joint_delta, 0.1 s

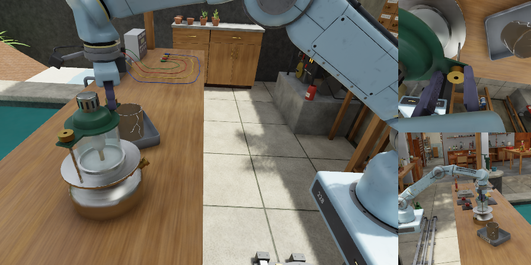R joints 9 51 -7 52 -21 91 114, 711 -138 232, 0 -1 -100, 41 -91 1, 35. Torso joints 577. Base. Camera 504 343 460, -1 -84 -55, -100 -2 5

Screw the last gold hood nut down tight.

R500497498494497509497500 B500500500
